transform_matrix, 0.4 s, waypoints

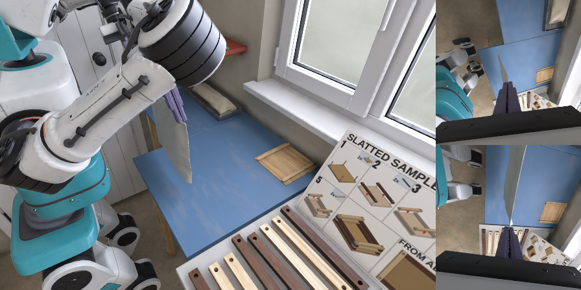R 349 -122 1093, 17 -24 -95, 99 3 17, 2. L 348 165 1115, 17 -38 -91, 98 0 19, 2. Base. Camera 147 -648 1452, 40 66 -63, 85 -52 -1
right matrix: 0.016 0.985 0.169 0.349 0.969 0.026 -0.244 -0.122 -0.245 0.168 -0.955 1.093; gripper: 0.002
left matrix: 0.075 0.982 0.173 0.348 0.925 -0.004 -0.379 0.165 -0.372 0.189 -0.909 1.115; gripper: 0.002
base: 0.000 0.000 0.000

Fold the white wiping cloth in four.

right matrix: 0.026 0.985 0.172 0.344 0.971 0.016 -0.238 -0.154 -0.237 0.173 -0.956 1.082; gripper: 0.000
left matrix: 0.107 0.981 0.164 0.342 0.937 -0.044 -0.348 0.132 -0.334 0.191 -0.923 1.101; gripper: 0.000
